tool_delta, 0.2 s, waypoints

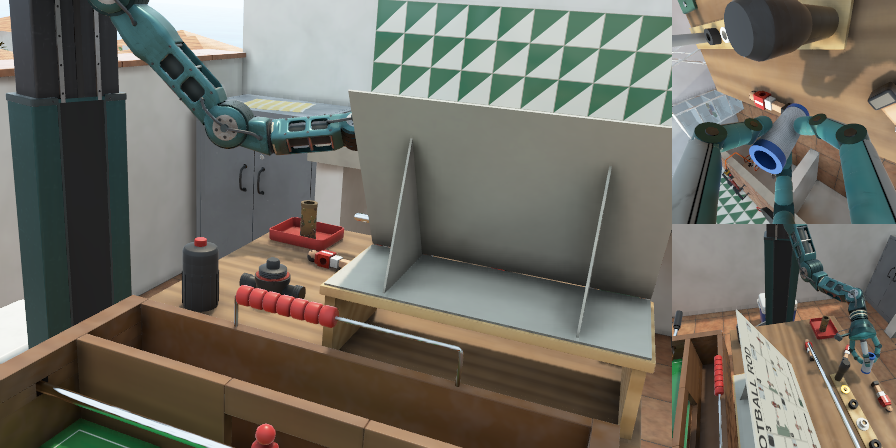R 233 385 1296, 63 76 -12, -40 46 80, 29, tips 0 -23 151, 18 10 151, -22 12 152. Camera 480, 2 31 95, 100 -6 0

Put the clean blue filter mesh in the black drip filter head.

R482482469500501499486t500506498i495497497m510495496
